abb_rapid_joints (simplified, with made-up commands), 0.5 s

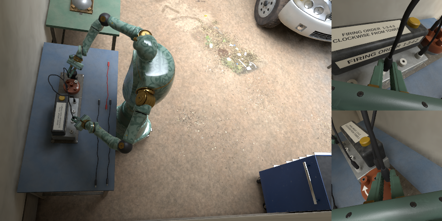R joints 92 32 -135 85 63 15 17, 549 -95 206, 43 72 -55, 87 -50 2, 14. L joints 38 62 -72 103 27 -13 42, 482 242 168, 67 -49 -55, -59 -81 1, 14. Torso joints 469. Base. Camera 312 930 1924, -26 -40 -88, -96 5 26
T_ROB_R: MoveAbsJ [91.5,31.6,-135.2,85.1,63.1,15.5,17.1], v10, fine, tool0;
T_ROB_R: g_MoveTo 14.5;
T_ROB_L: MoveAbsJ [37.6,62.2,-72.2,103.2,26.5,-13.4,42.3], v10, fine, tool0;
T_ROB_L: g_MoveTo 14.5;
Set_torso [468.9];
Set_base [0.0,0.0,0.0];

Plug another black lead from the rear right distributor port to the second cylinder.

T_ROB_R: MoveAbsJ [88.0,29.1,-133.0,80.1,59.2,15.4,20.9], v50, fine, tool0;
T_ROB_R: g_MoveTo 0.0;
T_ROB_L: MoveAbsJ [37.7,58.4,-72.8,98.3,25.6,-12.2,41.3], v50, fine, tool0;
T_ROB_L: g_MoveTo 0.1;
Set_base [0.0,-0.1,0.0];
